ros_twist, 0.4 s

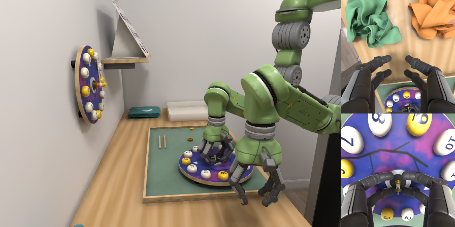R 441 25 40, 0 0 -100, 95 30 0, 15, tips 18 -16 130, 18 15 130, -18 14 129, -18 -15 130. L 431 339 123, 0 0 -100, 98 -18 0, 29, tips 19 23 147, 18 -23 146, -18 -23 146, -18 22 146. Base. Camera 643 784 463, -5 -96 -29, -100 6 -2

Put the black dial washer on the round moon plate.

right_twist: {linear: {x: 0.002, y: -0.003, z: 0.018}, angular: {x: 0.00, y: 0.00, z: 0.02}}
right_gripper: {position: 0.017}
right_thumb: {thumb_x: 0.000, thumb_y: -0.011, thumb_z: 0.005}
right_index: {index_x: 0.000, index_y: 0.020, index_z: 0.010}
right_middle: {middle_x: 0.000, middle_y: 0.018, middle_z: 0.007}
right_ring: {ring_x: 0.000, ring_y: -0.024, ring_z: 0.010}
left_twist: {linear: {x: 0.000, y: 0.000, z: 0.000}, angular: {x: 0.00, y: 0.00, z: 0.00}}
left_gripper: {position: 0.029}
left_thumb: {thumb_x: 0.000, thumb_y: 0.000, thumb_z: 0.000}
left_index: {index_x: 0.000, index_y: 0.000, index_z: 0.000}
left_middle: {middle_x: 0.000, middle_y: 0.000, middle_z: 0.000}
left_ring: {ring_x: 0.000, ring_y: 0.000, ring_z: 0.000}
cmd_vel: {linear: {x: 0.000, y: 0.000}, angular: {z: 0.000}}
